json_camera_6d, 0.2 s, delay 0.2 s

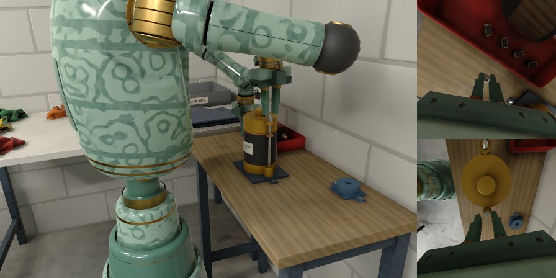R 176 -82 919, 5 94 33, 87 -20 45, 23. L 145 -20 1245, 4 94 33, 61 24 -75, 12. Base. Camera 1243, -4 -94 -34
{"right": {"position": [0.176, -0.082, 0.919], "rotation": [-0.486, -0.266, 0.832, 0.872, -0.200, 0.446], "gripper": 0.023}, "left": {"position": [0.145, -0.020, 1.245], "rotation": [0.791, -0.237, 0.565, 0.611, 0.239, -0.755], "gripper": 0.012}, "base": [0.000, 0.000, 0.000]}

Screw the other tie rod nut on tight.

{"right": {"position": [0.183, -0.068, 0.852], "rotation": [-0.766, -0.181, 0.617, 0.641, -0.281, 0.714], "gripper": 0.050}, "left": {"position": [0.142, -0.078, 1.163], "rotation": [0.791, -0.233, 0.566, 0.611, 0.246, -0.752], "gripper": 0.000}, "base": [0.000, 0.000, 0.000]}
